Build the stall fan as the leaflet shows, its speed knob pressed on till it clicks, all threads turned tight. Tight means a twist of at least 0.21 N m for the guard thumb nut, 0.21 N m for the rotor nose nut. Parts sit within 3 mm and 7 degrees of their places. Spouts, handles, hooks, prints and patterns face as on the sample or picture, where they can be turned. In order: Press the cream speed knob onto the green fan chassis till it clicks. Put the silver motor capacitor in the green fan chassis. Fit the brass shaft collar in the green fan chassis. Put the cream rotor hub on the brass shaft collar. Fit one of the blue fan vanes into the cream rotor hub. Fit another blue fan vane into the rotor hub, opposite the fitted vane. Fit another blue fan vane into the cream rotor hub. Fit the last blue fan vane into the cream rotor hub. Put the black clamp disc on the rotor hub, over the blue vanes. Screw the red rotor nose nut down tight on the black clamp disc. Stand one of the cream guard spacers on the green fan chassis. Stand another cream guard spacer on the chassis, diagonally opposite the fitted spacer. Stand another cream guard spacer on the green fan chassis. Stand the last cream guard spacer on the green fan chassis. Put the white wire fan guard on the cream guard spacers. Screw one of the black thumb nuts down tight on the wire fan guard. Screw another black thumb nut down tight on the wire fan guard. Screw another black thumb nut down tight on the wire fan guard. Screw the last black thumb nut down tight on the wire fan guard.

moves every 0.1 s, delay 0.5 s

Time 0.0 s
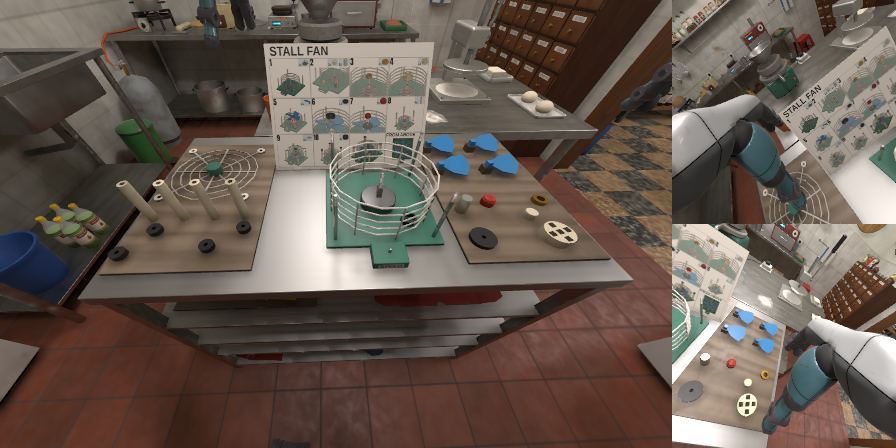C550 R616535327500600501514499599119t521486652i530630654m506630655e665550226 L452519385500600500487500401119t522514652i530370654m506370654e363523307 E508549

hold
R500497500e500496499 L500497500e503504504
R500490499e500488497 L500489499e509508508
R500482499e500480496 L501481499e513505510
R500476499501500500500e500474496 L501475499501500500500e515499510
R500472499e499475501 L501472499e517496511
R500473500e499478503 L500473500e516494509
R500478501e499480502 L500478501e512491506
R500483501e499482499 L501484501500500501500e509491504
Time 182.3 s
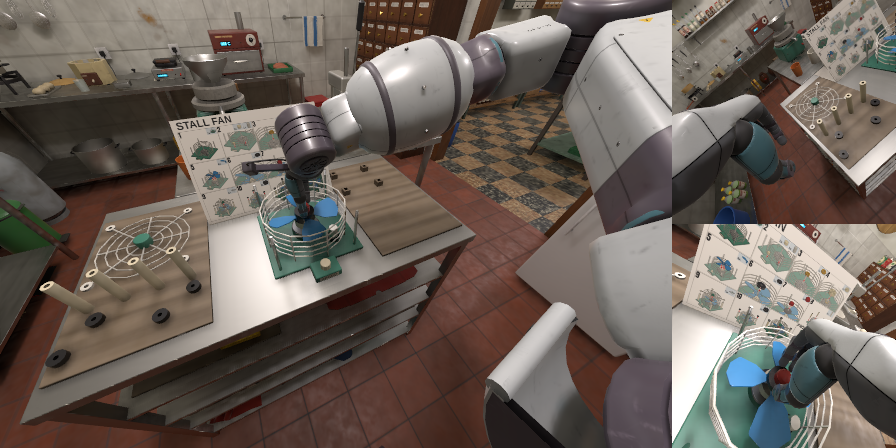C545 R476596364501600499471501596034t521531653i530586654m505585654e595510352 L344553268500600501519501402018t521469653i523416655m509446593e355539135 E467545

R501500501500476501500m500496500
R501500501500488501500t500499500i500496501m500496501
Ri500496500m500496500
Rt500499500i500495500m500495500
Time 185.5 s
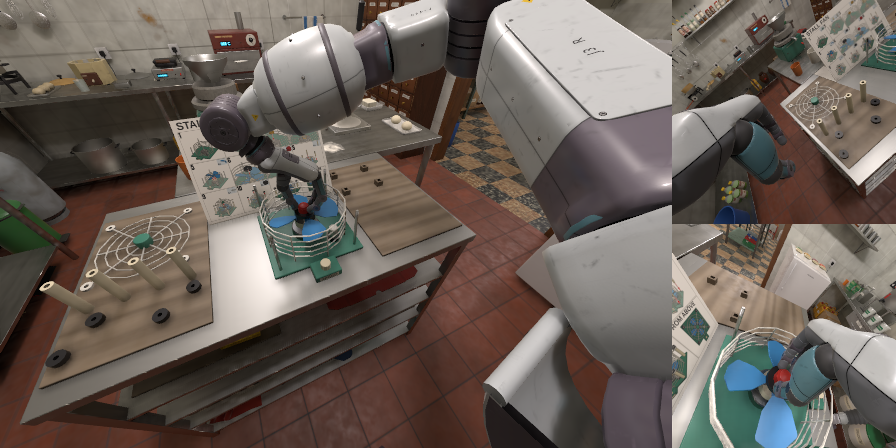C545 R477596366499600501600501501021t522536653i530579654m505577654e554504358 L344553268500600501519501402018t521469653i523416655m509446593e355539135 E467545

R499501499499546501500
R499500499499546501500
R499500499499546501500t500509498i500493498m501498499
R499501499500546501500t500501500i500499500m500499500
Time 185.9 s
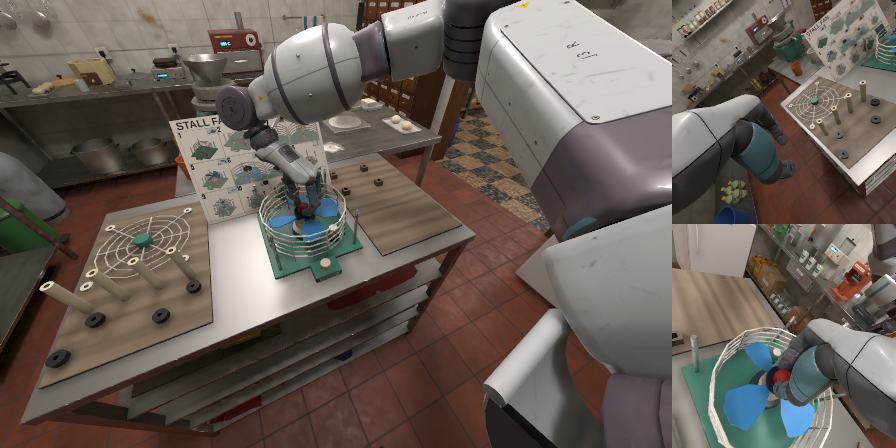C545 R478596366500600501578500438021t522536653i530579654m505576654e554505359 L344553268500600501519501402018t521469653i523416655m509446593e355539135 E467545

R499500499500542501500t500499500i500501500m500501500
R499500499499535502500e535501493
R499501500499524502500t500500499i500501500m500501500
R501501500500512501500i500502500m500502500
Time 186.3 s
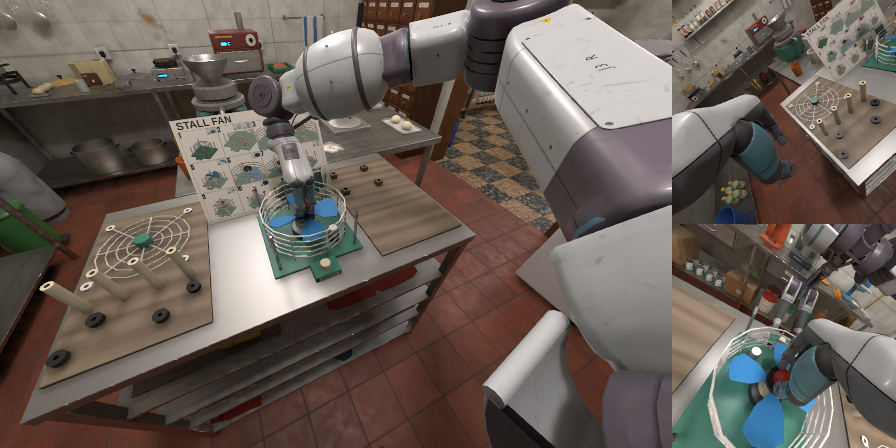C545 R478596366501600501522500403021t522536653i530579654m505576654e564509359 L344553268500600501519501402018t521469653i523416655m509446593e355539136 E467545

R501500499500498501500t501497500i500505500m500505500
R500500500500484501500t501496500m500507500
R500500501500472500500
R500501501500462499500t500499500e463498507
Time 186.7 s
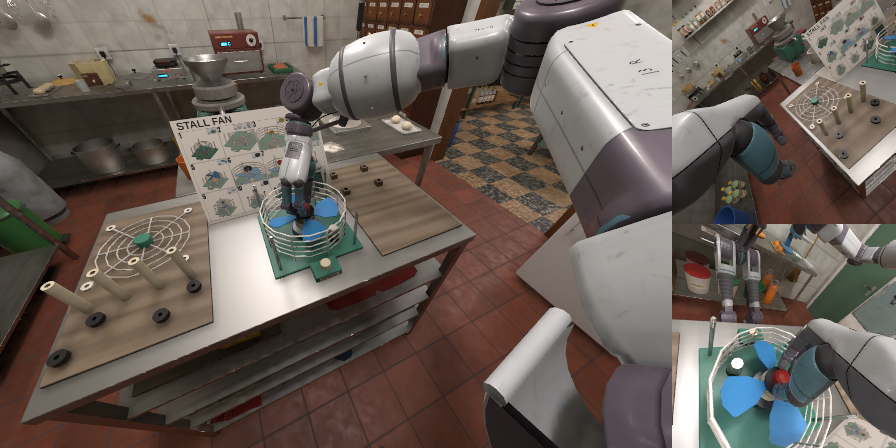C545 R478596365501600500466500406025t521533653i530580655m505577654e580510357 L344553268500600501519501402018t521469653i523416655m509446593e355539136 E467545

R499501501500456499500t500501500m500502500
R498500500500454499500
R499500500501454499500e462496503
R499500500501453499500
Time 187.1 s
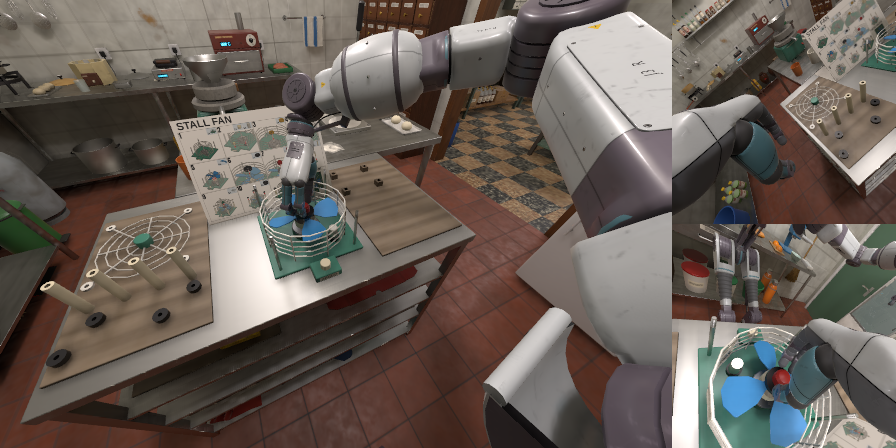C545 R478596365499600500475500403034t522530653i530585655m505583654e581510357 L344553268500600501519501402018t521469653i523416655m509446593e355539136 E467545

R499500501501453499500e473491499
R499500500501453499500
R499499500501454499500e484491498
R499499500501454499500
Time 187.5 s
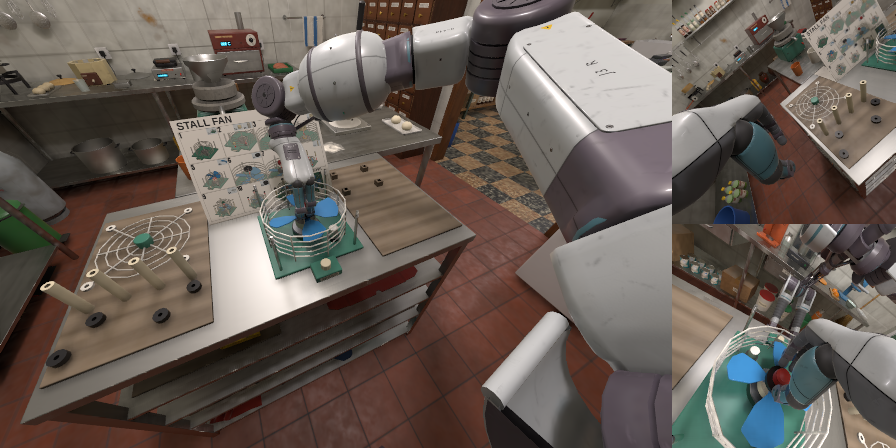C545 R478597366499600500536500407035t522530653i530585655m505586654e566511360 L344553268500600501519500402018t521469653i523416655m509446593e355539136 E467545

R499499500501454499500e494489497
R500500500501453500500
R500500500501453500500e507487496
R500499500501454500500
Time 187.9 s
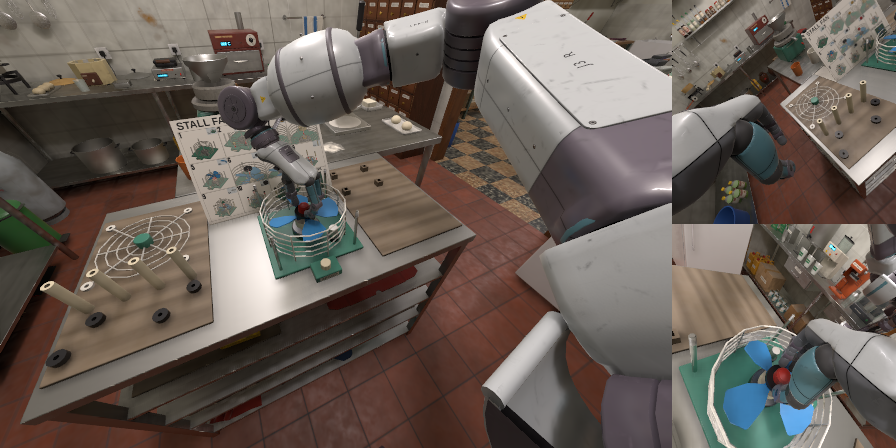C545 R478597366499600500587501451035t522530653i530585655m505586654e555508360 L344553268500600501519501402018t521469653i523416655m509446593e355539136 E467545

R500499499501454500500
R500500499501454500500e527491496
R500500499501453500500
R500499499501453501500e542503496
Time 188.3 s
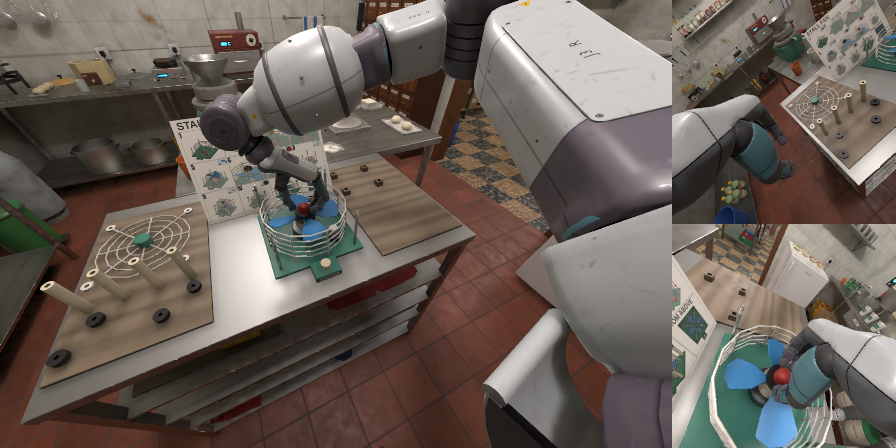C545 R477597366499600499599501516035t522530653i530585655m505586654e554505359 L344553268500600501519501402018t521469653i523416655m509446593e355539136 E467545

R501499499500454501500e552516497
R501500499500454501500e557525496
R501501500501454501500e560529493
R502500500501454501500
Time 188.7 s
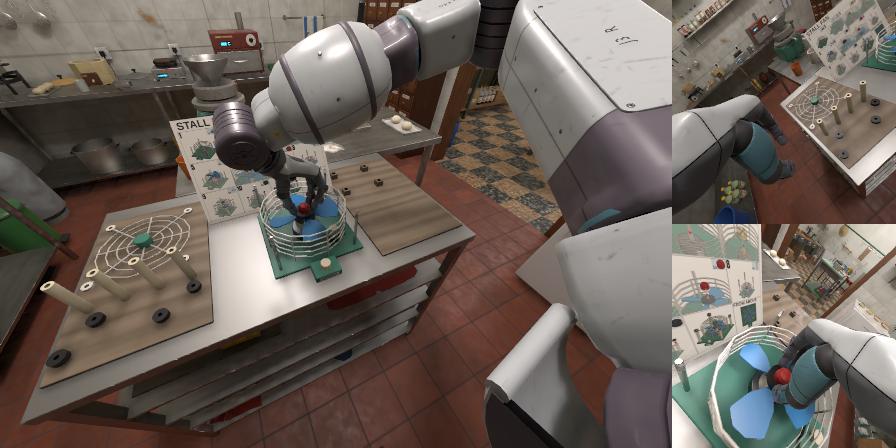C545 R477597366500600499567501574035t522530653i530585655m505586654e561500357 L344553268500600501519501402018t521469653i523416655m509446593e355539136 E467545

R502499500500453501500
R501499499500453502500
R501499500500455502500e545512482
R501499501500459502500
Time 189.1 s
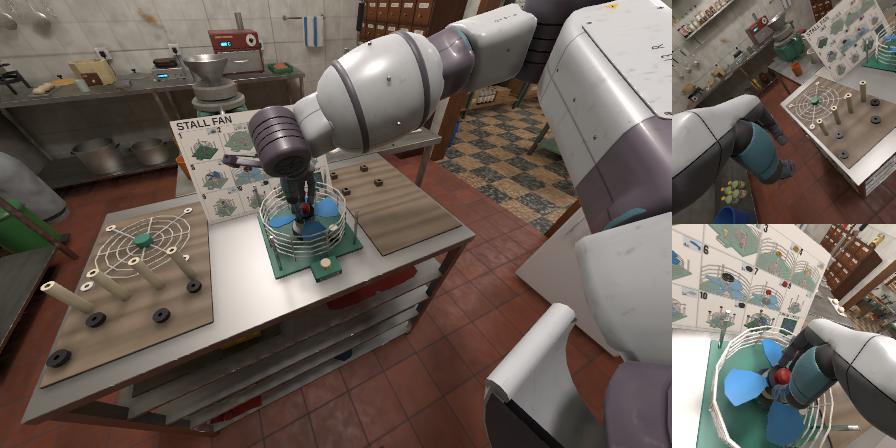C545 R476597365500600499506501600035t522530653i530585655m505586654e580505356 L344553268500600501519501402018t521469653i523416655m509446593e355539136 E467545

R501499501499462501500i500499500
R501500500499466501500t499504500i500495500m501496500e517513493
R500500501500471501500
R500500501500482501500t500504500i500495500m500496500
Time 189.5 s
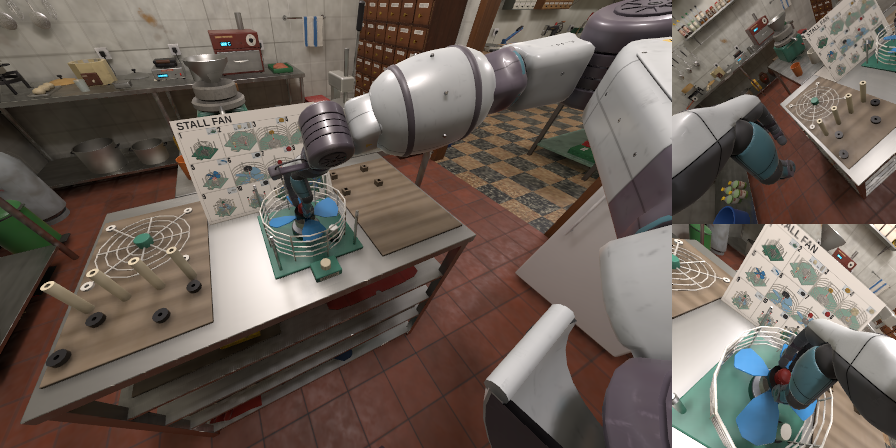C545 R477597364501600500443501582035t522530653i530585655m505586654e602514350 L344553268500600501519501402018t521469653i523416655m509446593e355539136 E467545

Rt500504500i500495500m500496500
R500500500t500499500i500495500m500496500
Ri500500499m500496501
R500500500500501500500m500496501
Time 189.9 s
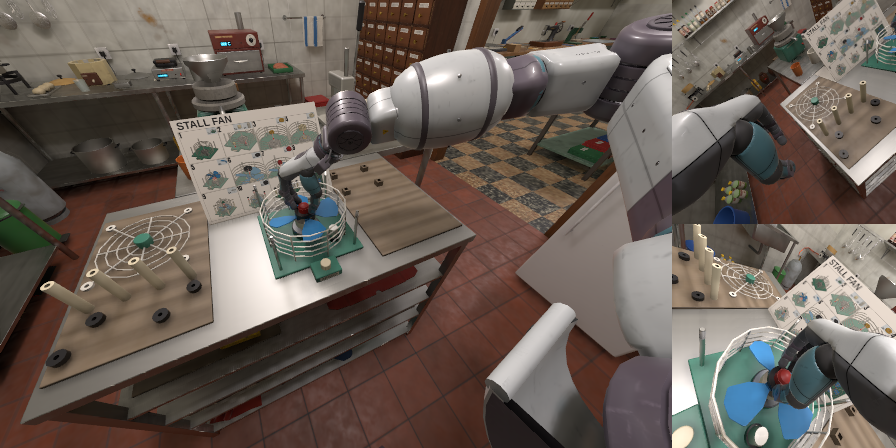C545 R477596364500600500409500542031t521532653i530583655m506584654e613517346 L344553268500600501519501402018t521469653i523416655m509446593e355539136 E467545

R501501500500510500500i500501500m500495500
R500500500500521500500t500506499i500495500m500499499
R500500500500531500500t501512498i500491499m500497498e495510505
R500500500500537500500t502517496i499488497m500495497e490518509
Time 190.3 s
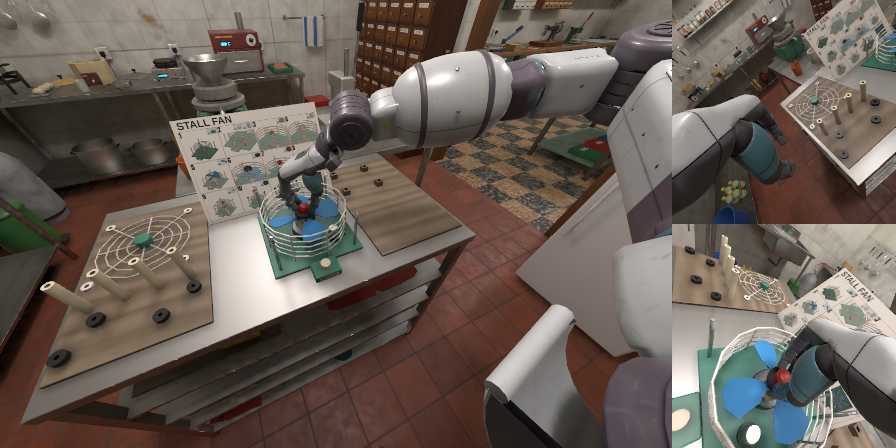C545 R477596364500600500405500532026t521533653i530579655m506579654e614519345 L344553268500600501519501402018t521469653i523416655m509446593e355539136 E467545

R500501501500542500500t502516496i499489496m500493497
R500501501500544500500t502516496i499488496m500491497
R499500501501546499500
R500500501501547498500t501516496
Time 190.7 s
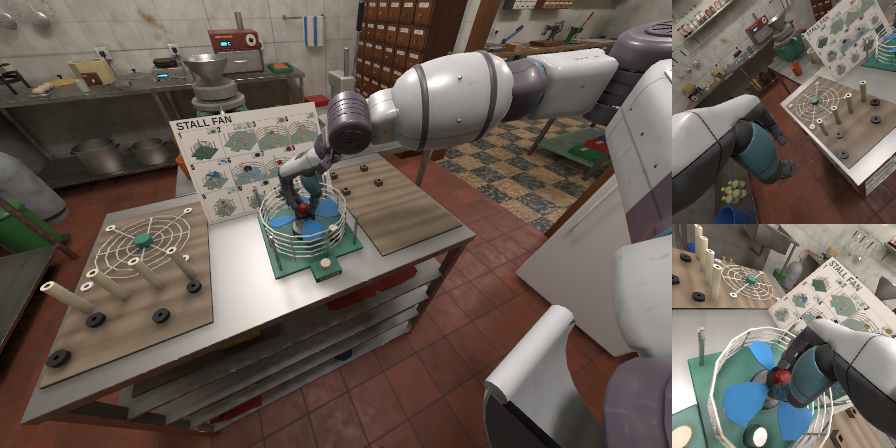C545 R477596364500600499414500550024t521534653i530578655m506578655e613519345 L344553268500600501519501402018t521469653i523416655m509446593e355539136 E467545

R500501500501547498500m501492497e446489519
R500501500501546499500e444485515
R500500500501546498500
R500501500500546498500e446480508
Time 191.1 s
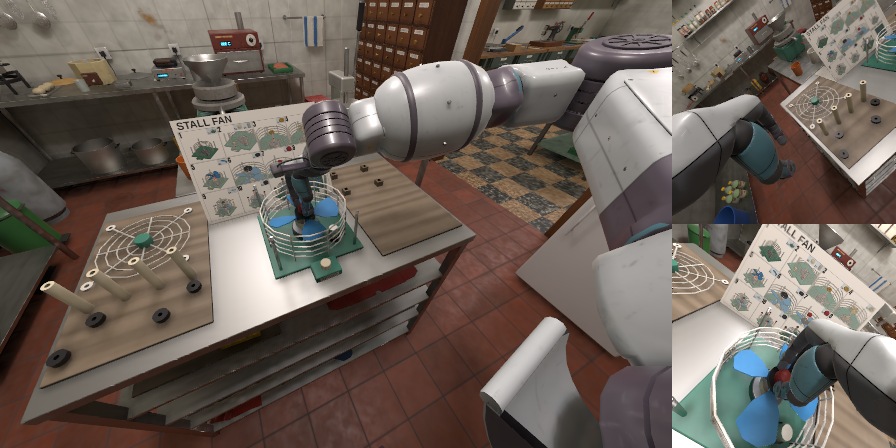C545 R477596365498600498458501591021t522536653i530577655m505578655e605523350 L344553268500600501519501402018t521469653i523416655m509446593e355539136 E467545

R500501500500546498500e447463502
R500500499500546498500e447455496
R500500499500547498500e457472497
R500500499499547499500e466482497
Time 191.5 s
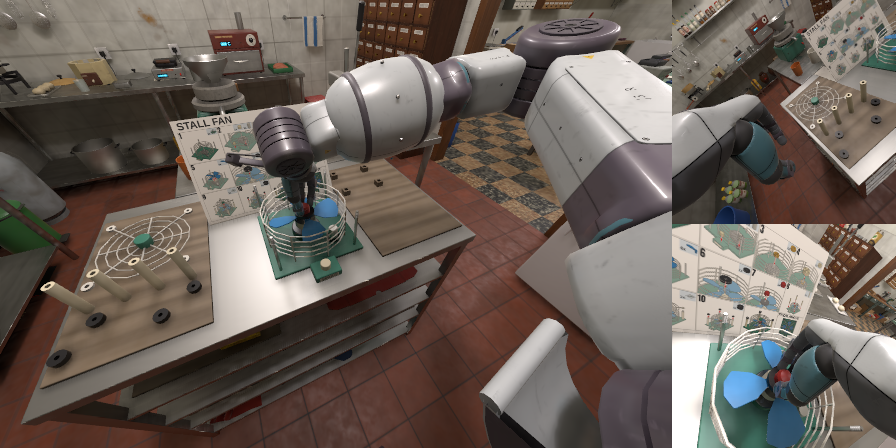C545 R476597365498600499524501597021t521536653i530577654m506578655e585519358 L344553268500600500519500402018t521469653i523416655m509446593e355539136 E467545

R501501499499546499500e473490498
R500500499499546499500
R500500499499546499500
R500501499499546499500e497510503
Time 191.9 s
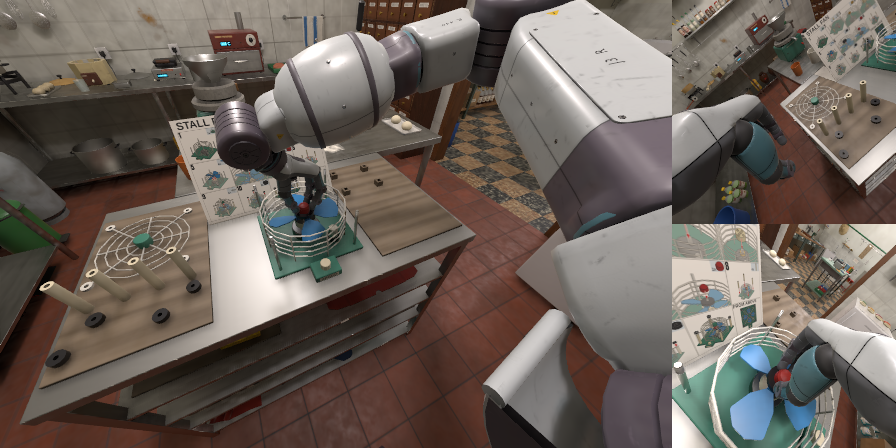C545 R477596366498600500579501561021t521536653i530577655m506578655e564507359 L344553268500600501519500402018t521469653i523416655m509446593e355539136 E467545

R500500498499546499500
R499500498499547500500e509508502
R499500498499547500500
R499500499499546500500
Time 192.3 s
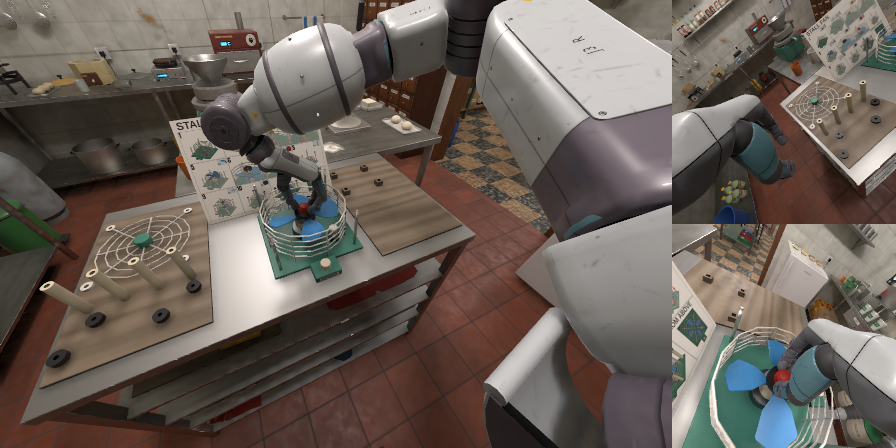C545 R478597367499600501600501498021t522536653i530577655m506578655e554503358 L344553268500600501519501402018t521469653i523416655m509446593e355539136 E467545

R499500499499546500500
R499500499500546501500t500515496
R499500499500546501500t500507499i500495499m500496499
R498500499499546501500t499500500i500501500m500500501
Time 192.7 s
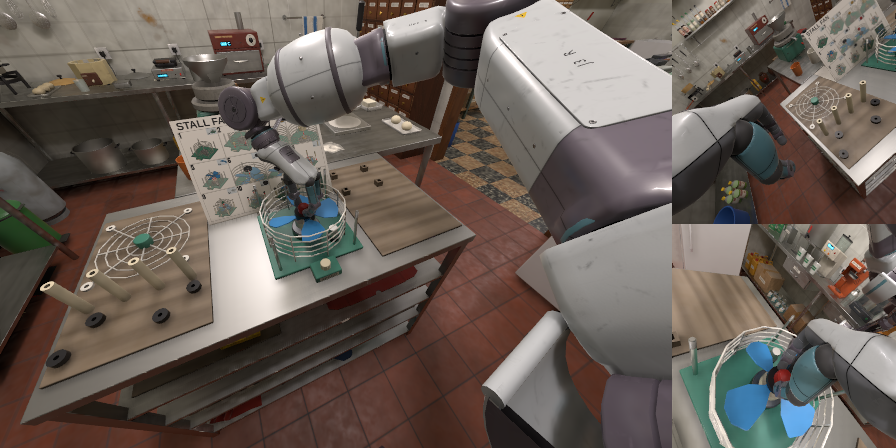C545 R478597366500600501576500435021t522536653i530577655m506578655e555507359 L344553268500600501519501402018t521469653i523416655m509446593e355539135 E467545

R498500500499542501500t500499500m500501500
R499500500499534502500
R500500500499522502500i500500499m500501499e524499494
R500500500t501499500i500501500m500502500
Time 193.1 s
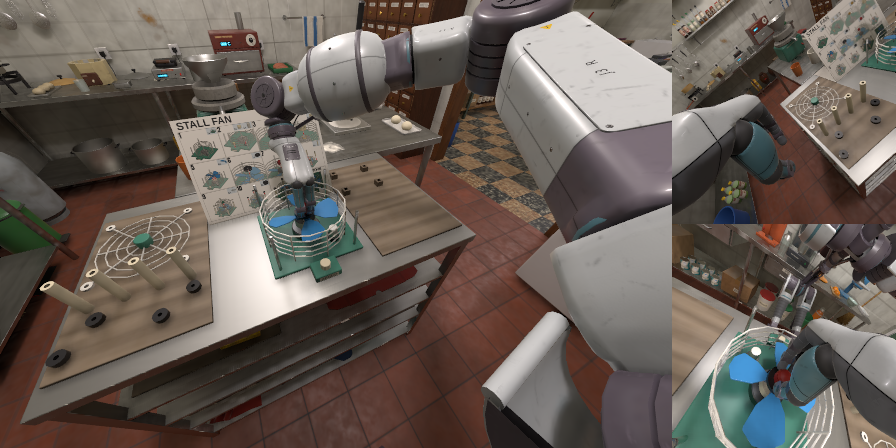C545 R478597366501600501520501402021t522536653i530577655m506578655e566511360 L344553268500600501519501402018t521469653i523416655m509446593e355539136 E467545

R499500500500495500500t501495500i499505500m500506500
R499501500500482500500t500494500i499507500m500506500
R499501501500470500500t500496500
R500501501500461500500t499500500i500502500
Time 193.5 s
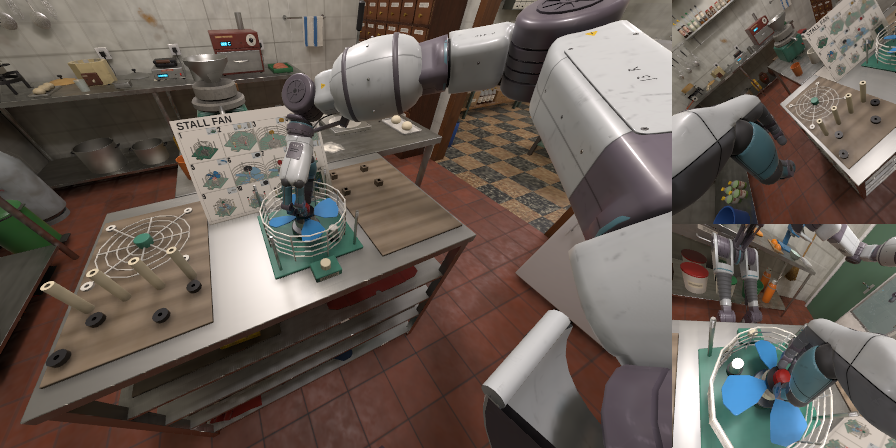C545 R478597365501600500465500406025t521534653i530579655m506579655e581512357 L344553268500600501519501402018t521469653i523416655m509446593e355539136 E467545

R499500501500455500500e458496506
R499500500501454499500t500502500
R499500500501454499500t500501500
R499500500501454499500e468494501
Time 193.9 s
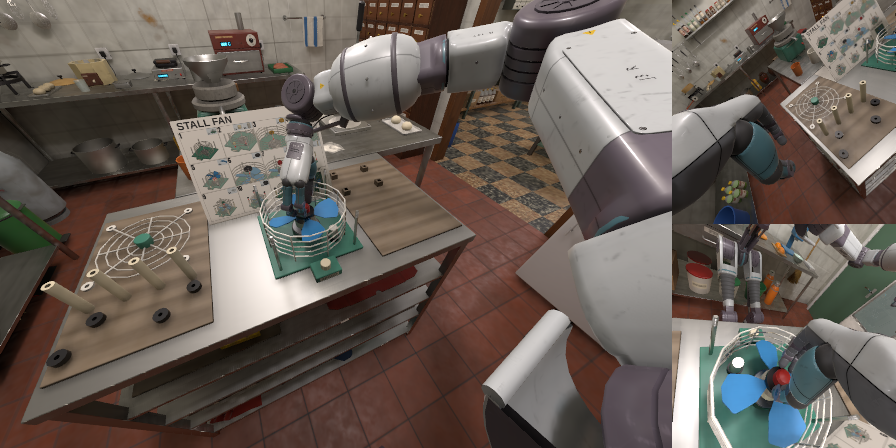C545 R478597365500600500477500403036t522529653i529585655m506585655e581512357 L344553268500600501519501402018t521469653i523416655m509446593e355539136 E467545

R499500500501453499500
R499500500501453499500
R500500500501454499500e485490498
R500500500501454499500
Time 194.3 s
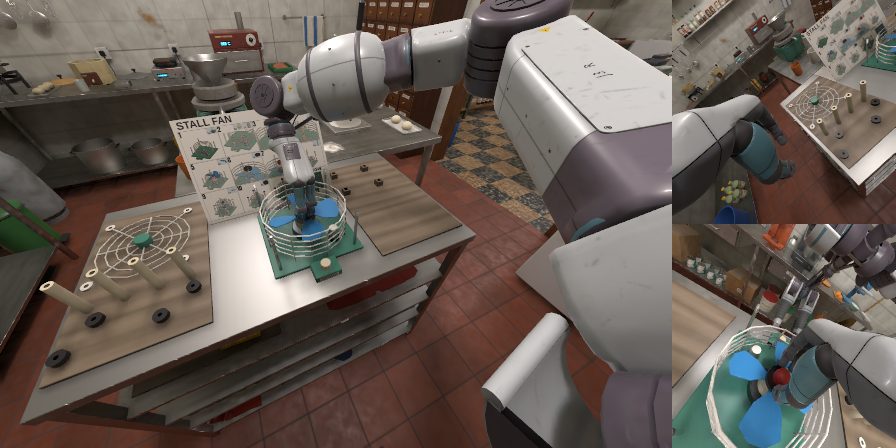C545 R478597366499600500540501408035t521530653i530586655m506586655e566511360 L344553268500600501519501402018t521469653i523416655m509446593e355539136 E467545

R499499500501454499500
R499500499501454500500e503490497
R499499499501454500500
R500500499501454500500
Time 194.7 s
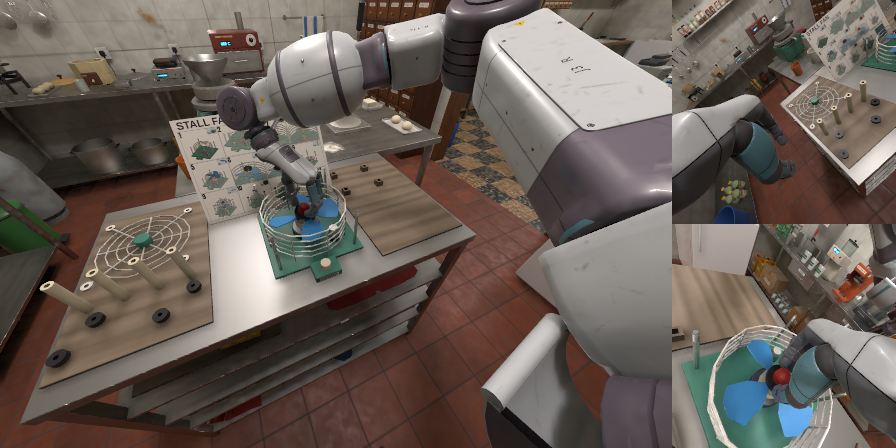C545 R477597366499600500589501454035t521530653i530586655m506586655e556510360 L344553268500600501519501402018t521469653i523416655m509446593e355539136 E467545

R500499500501454500500e521489496
R501500500501454500500
R500499499501453501500
R501500498501453501500e542498494
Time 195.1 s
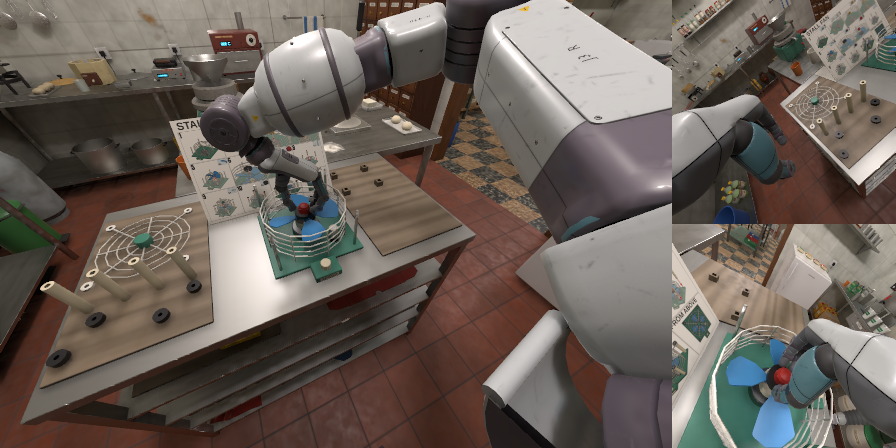C545 R477597366499600499598501519035t521530653i530586655m506586655e554506359 L344553268500600501519501402018t521469653i523416655m509446593e355539135 E467545

R501500499500454501500e550511495
R501500499500454501500
R502501500500454501500
R501499499500454502500e561530488
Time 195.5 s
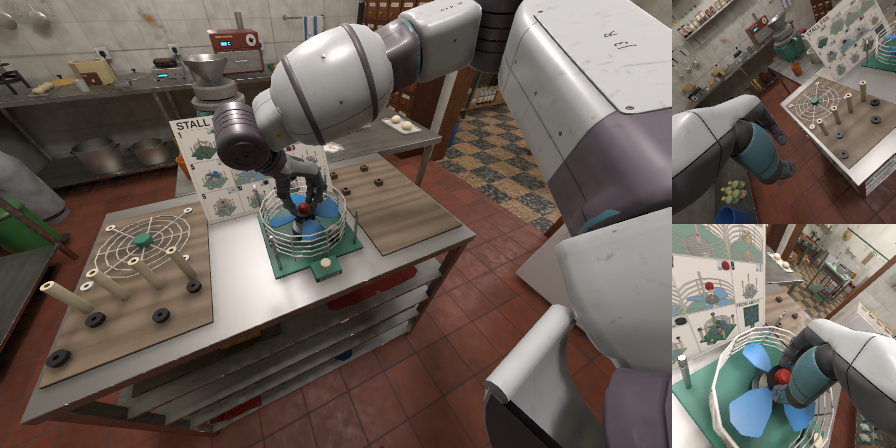C545 R477597366500600499565501576035t521530653i530586655m506586655e562502358 L344553268500600501519501402018t521469653i523416655m509446593e355539136 E467545

R501499499500454502500
R503500500500454502500
R502500500500456502500
R501500500500460502500e532508485
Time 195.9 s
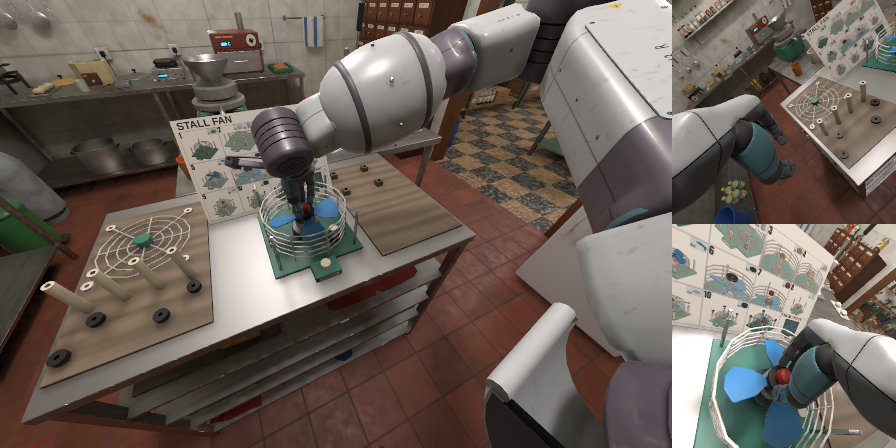C545 R476597365501600499502501600035t521530653i530586655m506586655e581505356 L344553268500600501519501402018t521469653i523416655m509446593e355539135 E467545

R501500500499463501500t500502500i500498500m500497500
R500500501499467501500t500505500i500495500m500494500
R500499501499473501500t500505500i500495500
R501500501499485501500t500505500i500495500m500494500
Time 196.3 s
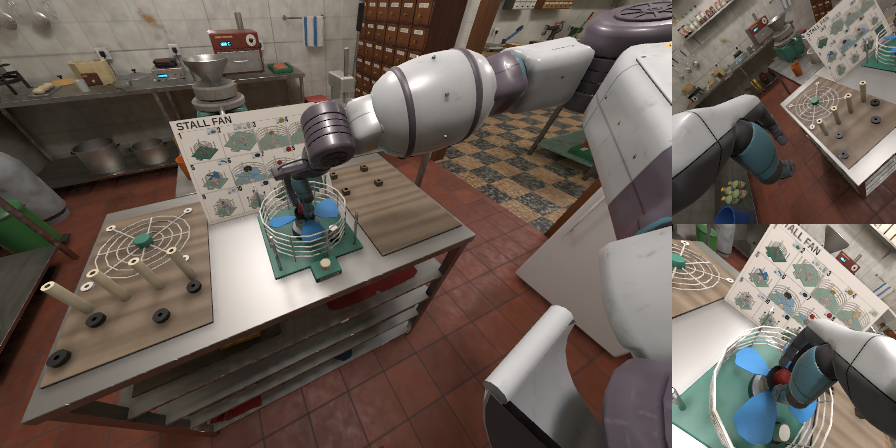C545 R477597364501600500440501580035t521530653i530586655m506586655e603515350 L344553268500600501519501402018t521469653i523416655m509446593e355539135 E467545

R501500501500495501500t500499500i500495500m500494500
Ri500499500m500494500
Rt500506499i500497499m500499499
R500501500499503500500t501513497i500493497m500497497
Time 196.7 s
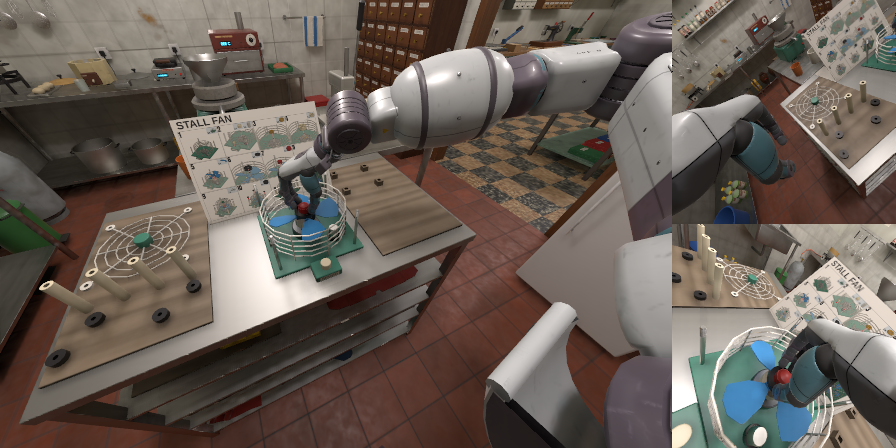C545 R477596364500600500408500540029t522533653i530583655m506582655e613517346 L344553268500600501519501402018t521469653i523416655m509446593e355539136 E467545

R501501500499512500500t501517496i500490497m500496497
R500500500500523500500t501512497i500493498
R499500500500532500500t501512497i500492498e494511506
R499500500500538500500t501514496i499490497m501495498
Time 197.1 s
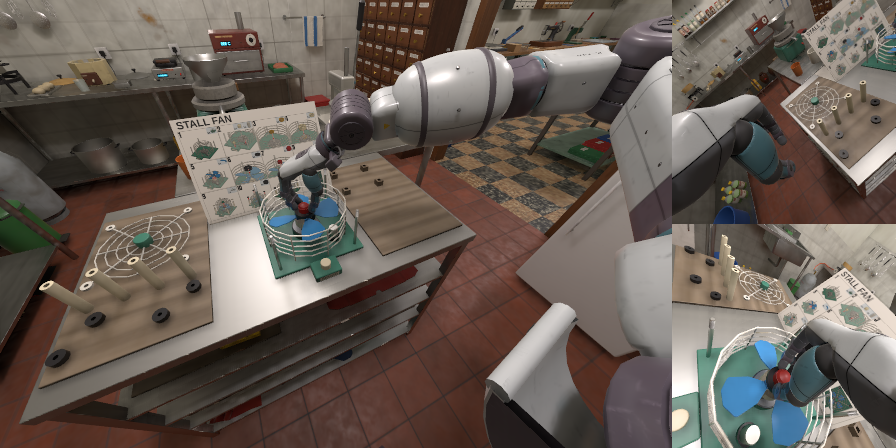C545 R477596364500600500405500532025t522533653i530580655m506577656e614518345 L344553268500600501519501402018t521469653i523416655m509446593e355539136 E467545

R500500501500542500500t502516496i499489497
R499500500501544499500t502516496i499488497m501494498e463492517
R499500500501545499500
R499500500501546499500e449489519
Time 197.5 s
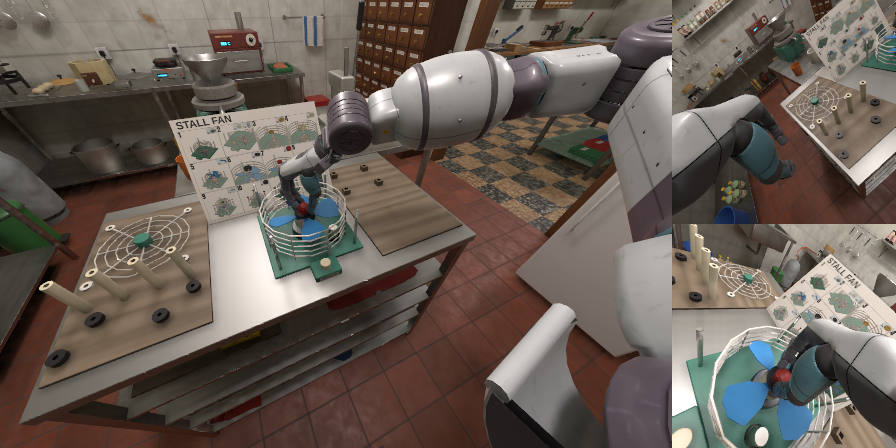C545 R477596364500600499415500553022t521536653i530579654m505577654e613518345 L344553268500600501519501402018t521469653i523416655m509446593e355539136 E467545

R499500500500546499500
R499500500500546498500e443490515
R500501500500546498500
R499500500500546498500e447486508
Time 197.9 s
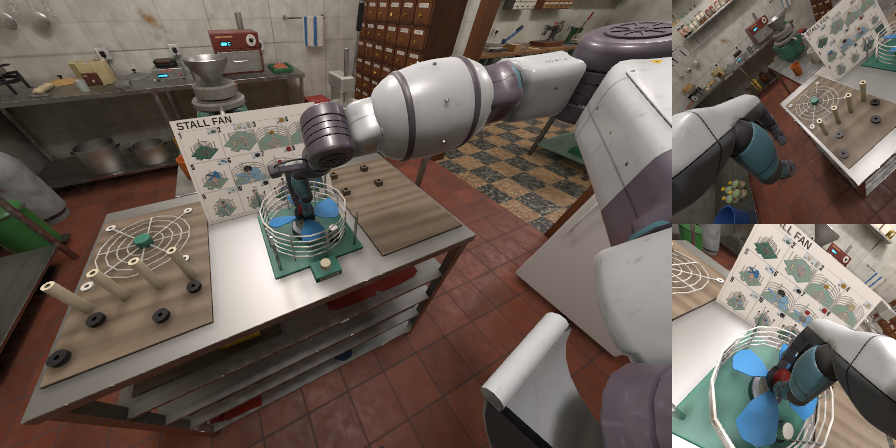C545 R477597365499600499461501592021t521536653i530579655m506577654e604520351 L344553268500600501519501402018t521469653i523416655m509446593e355539136 E467545

R499501499499546498500e447468502
R500501499499546498500e449462497
R500500499499546498500t503517495m500495498e458471496
R500500500499546499500e468488498
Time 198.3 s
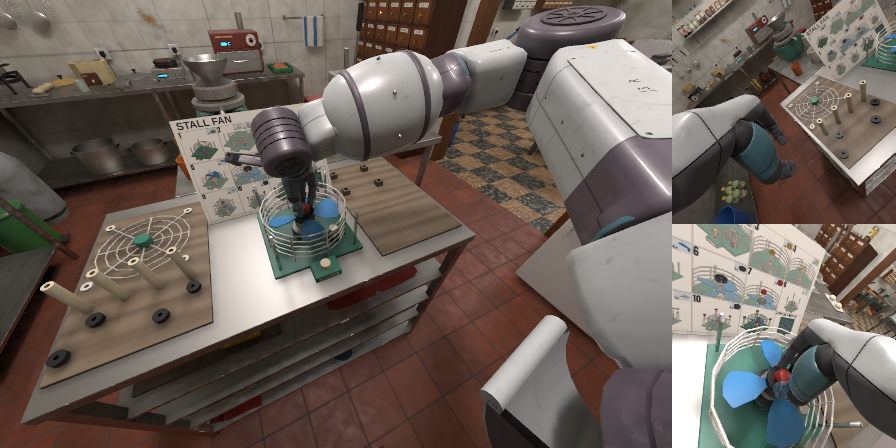C545 R477596365498600500527501596021t521536653i530578655m506577654e583516357 L344553268500600501519500402018t521469653i523416655m509446593e355539136 E467545

R500501500499546499500
R500500499499546500500
R500500499498546500500e493510503
R500500499498546500500
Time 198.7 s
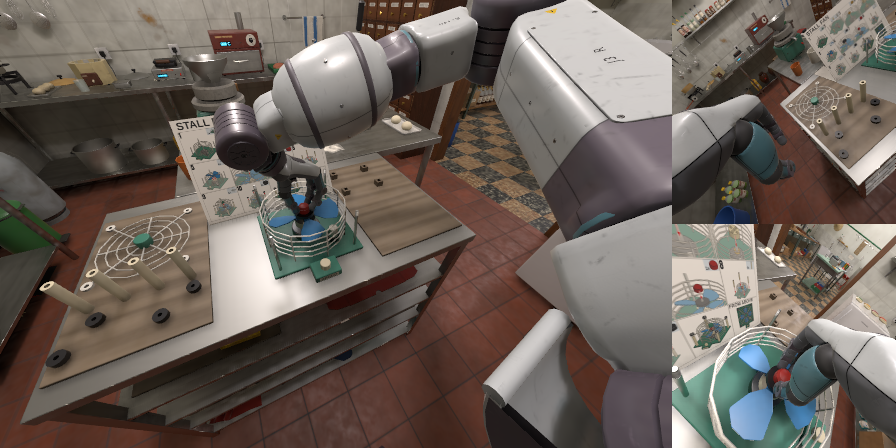C545 R477597366498600501581501558021t521536653i530579655m506576654e563507359 L344553268500600501519500402018t522469653i523416655m509446593e355539136 E467545

R500500499499546500500
R500500499499546500500e511509502
R500500499499545500500
R500500499499545500500t502516496i499489497m501496499
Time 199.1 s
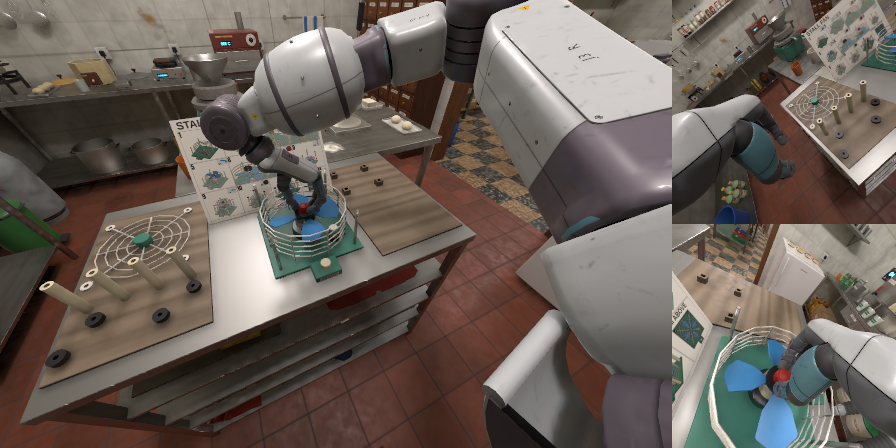C545 R478597366499600501600501494021t522536653i530579655m505577654e554506359 L344553268500600501519501402018t521469653i523416655m509446593e355539136 E467545

R499500499500546501500t501512497i499492497m501497499
R500500499500546501500t501510498i499493498m500498500
R500500499500546501500t500504499i500497499m500499499
R499500499499545501500t500501500i500500501m499500500
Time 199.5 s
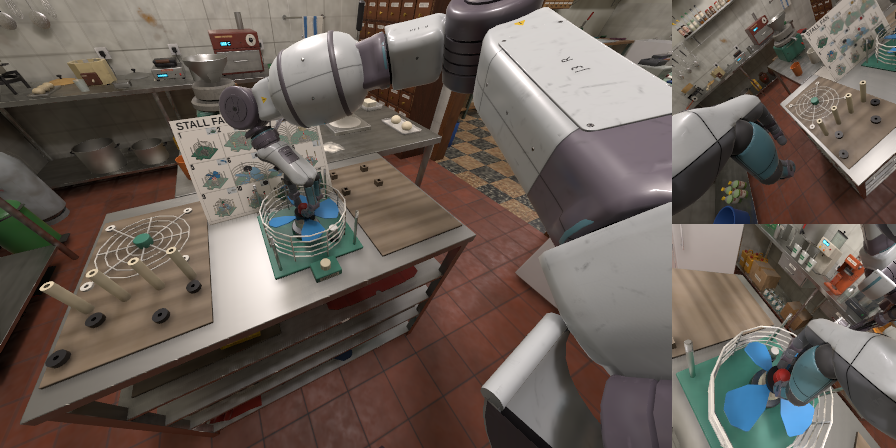C545 R478597366500600501574500433021t522536653i530579655m505576654e556509360 L344553268500600501519501402018t521469653i523416655m509446593e355539135 E467545

R499500499499539501500t500500499i500501500m500501500
R500500500499532501500
R501500499500519501500t501500500i500501500m500502500e520499495
R501500499t501499500i500502500m500503500
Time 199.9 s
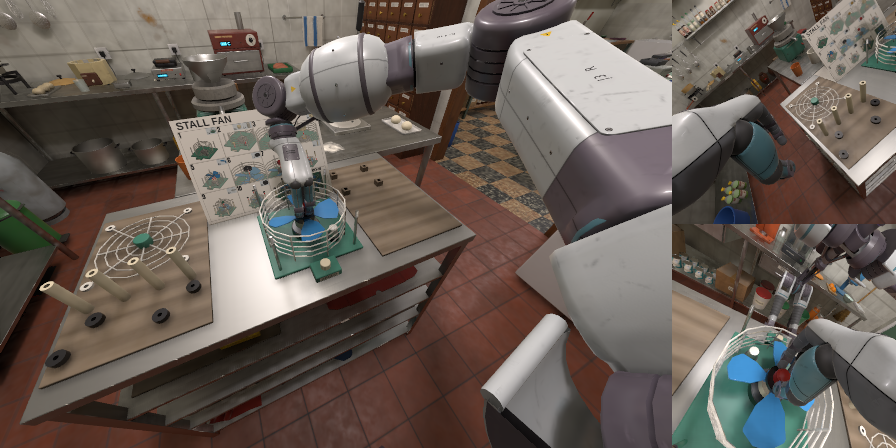C545 R478597366501600501516501401022t522535653i530579655m506577655e567513360 L344553268500600501519501402018t521469653i523416655m509446593e355539136 E467545

R500500499500492501500t501496500i500506500m500507500
R501501500500480500500t501496500i500505500m500507500
R500501501500468500500
R500501501500459500500t500499500e461497507
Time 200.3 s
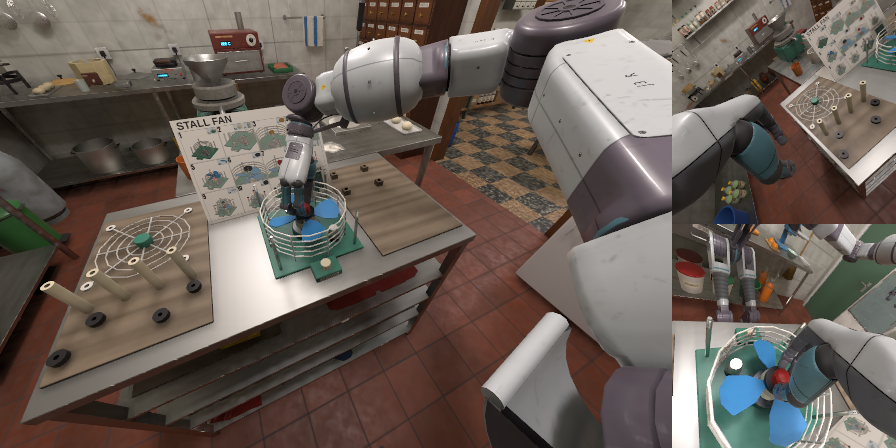C545 R477597365501600500463500407025t521533653i530580655m506577654e582515357 L344553268500600501519501402018t521469653i523416655m509446593e355539135 E467545

R499501501500455499500t500502500
R499499501501455499500
R499499500501455499500
R500500500501454499500e469493501
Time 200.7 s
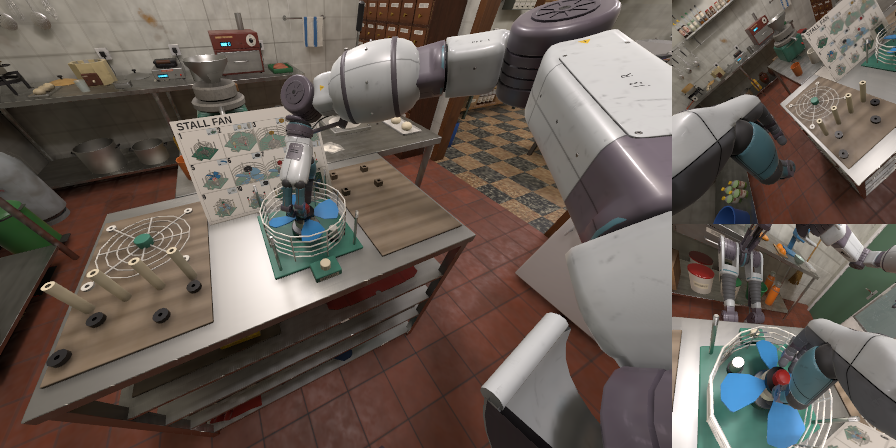C545 R478597365500600500479500402036t522529653i530586655m505585654e581515358 L344553268500600501519501402018t521469653i523416655m509446593e355539136 E467545

R500500500501454499500t499500500
R499500500501454499500e479488498
R499500500501454499500e480478495
R499499500501454499500e485475494
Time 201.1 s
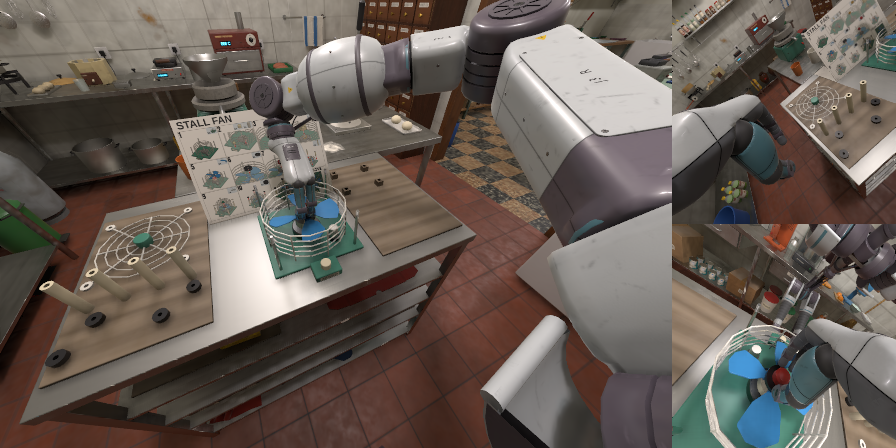C545 R478597366499600500541500409035t522530653i530586655m505586654e566514360 L344553268500600501519501402018t521469653i523416655m509446593e355539136 E467545

R499498500501455499500
R500500500501455500500e501487496
R500500501501455500500
R500499500501455500500
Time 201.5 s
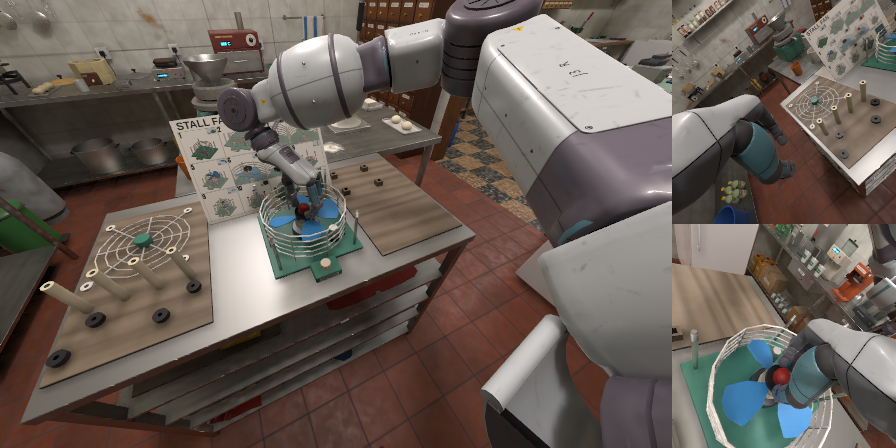C545 R477597366499600499589501453035t521530653i530586655m505586654e556511360 L344553268500600501519500402018t521469653i523416655m509446593e355539136 E467545

R500500499501455500500e521491497
R500500499501455500500e529497498
R500499499501455501500
R501500499501455501500t500501500i500497500m500499500
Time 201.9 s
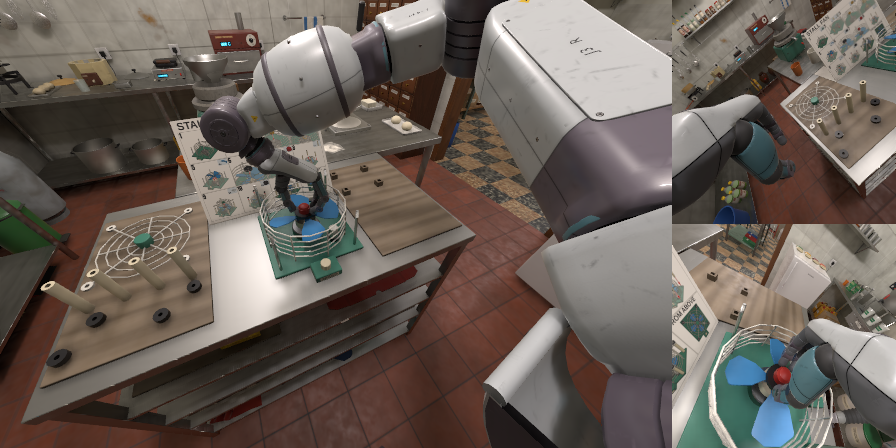C545 R477597366499600499598501518035t521530653i530586655m505586654e553503359 L344553268500600501519501402018t521469653i523416655m509446593e355539136 E467545

R501499500501460501500t500504500i500494500m500496500
R501500499500468501500t500505500i500493500m500495500e540517498
R500500500500481501500i500498499m500495500
Rt500504500m500495500
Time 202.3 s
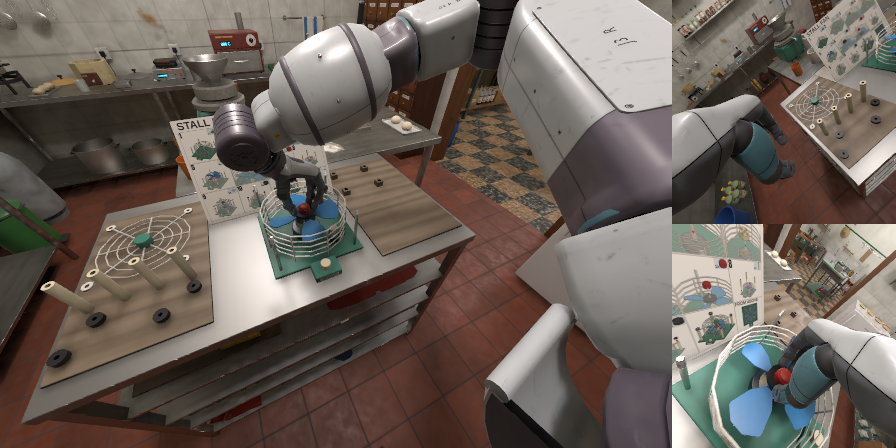C545 R477597366500600499567501575035t521530653i530586655m505586654e561501357 L344553268500600501519501402018t521469653i523416655m509446593e355539136 E467545

R500500500t500504500m500495500
Rt500499500m500495500
Rt501505499i499497500m500498499
R500500500500508500500t502517495i499489497m501495497
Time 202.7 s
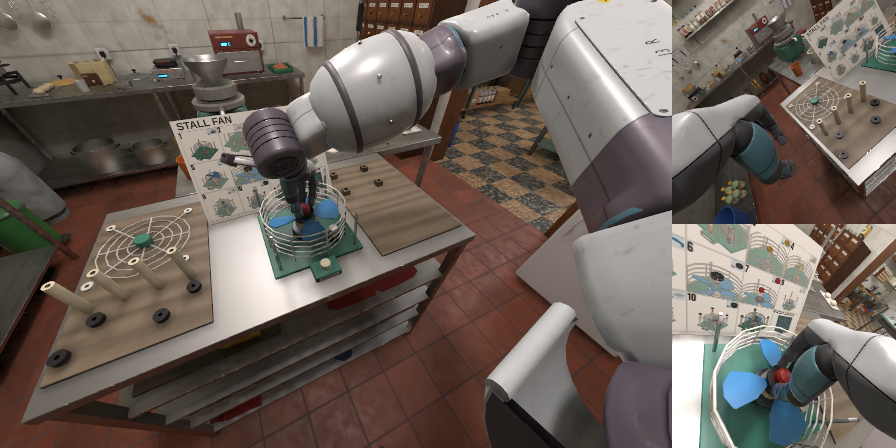C545 R477597365500600499520501598027t521534653i530582655m505582654e577504356 L344553268500600501519501402018t521469653i523416655m509446593e355539136 E467545

R500500500500519500500t503528491i499483495m501491496
R499500501500530500500
R499500501500538499500i500483495
R499500501500543499500t503529490i500481494m501490496
